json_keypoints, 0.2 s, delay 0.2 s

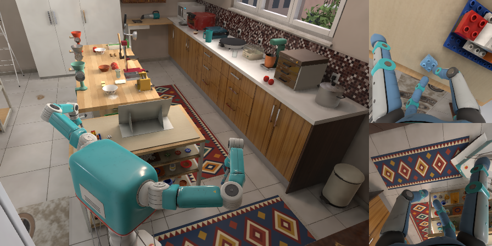R 480 -393 201, 1 1 -100, -7 100 1, 17, tips 0 -16 123, 95 0 110, 0 15 123, -96 0 108. L 230 760 69, 0 0 -100, 70 -72 0, 15, tips 0 14 123, 95 0 110, 0 -14 123, -96 0 109. Base. Camera -467 -779 1202, 66 50 -56, 63 -78 4
{"right": {"points": [479.1, -394.2, 320.5, 481.4, -412.1, 200.4, 478.8, -374.7, 200.7], "thumb": [0.0, -15.5, 123.4], "index": [94.8, 0.0, 109.9], "middle": [0.0, 15.4, 123.3], "ring": [-96.0, 0.0, 108.3]}, "left": {"points": [230.9, 759.6, 189.1, 242.6, 747.1, 69.0, 218.0, 772.5, 69.2], "thumb": [0.0, 14.3, 123.5], "index": [95.0, 0.0, 109.7], "middle": [0.0, -14.4, 123.1], "ring": [-96.0, 0.0, 108.7]}, "base": [0.0, 0.0, 0.000]}

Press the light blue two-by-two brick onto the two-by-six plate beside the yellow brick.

{"right": {"points": [479.0, -393.9, 320.5, 481.4, -412.0, 200.4, 478.9, -374.6, 200.6], "thumb": [0.0, -16.1, 122.8], "index": [97.1, 0.0, 107.6], "middle": [0.0, 15.7, 122.7], "ring": [-95.8, 0.0, 108.6]}, "left": {"points": [232.4, 759.5, 185.0, 244.2, 747.0, 64.9, 219.4, 772.5, 65.1], "index": [96.6, 0.0, 108.5], "middle": [0.0, -14.7, 123.3], "ring": [-96.6, 0.0, 108.8]}, "base": [-0.1, 0.0, 0.000]}
